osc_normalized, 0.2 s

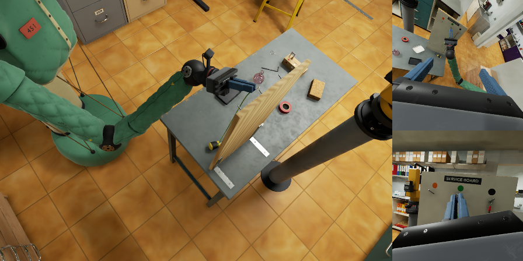R 904 -89 458, 87 -29 40, -44 -84 33, 5. L 565 244 713, 48 -71 -51, -61 -69 38, 110. Camera 810 -513 1022, -4 40 -92, 96 26 7

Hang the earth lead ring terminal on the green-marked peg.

[0.000, 0.000, 0.000, 0.000, 0.000, 0.000, 1.00, 0.000, 0.000, 0.000, 0.000, 0.000, 0.000, -1.00]
